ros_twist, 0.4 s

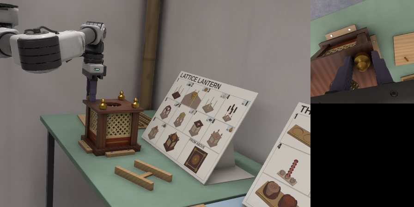R 535 -74 164, 0 0 -100, 7 100 0, 33. Base. Camera 160 -1197 420, 48 85 -22, 88 -47 9

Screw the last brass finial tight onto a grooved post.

twist: {linear: {x: 0.000, y: 0.001, z: 0.001}, angular: {x: 0.01, y: 0.00, z: 1.12}}
gripper: {position: 0.033}
cmd_vel: {linear: {x: 0.000, y: 0.000}, angular: {z: 0.000}}
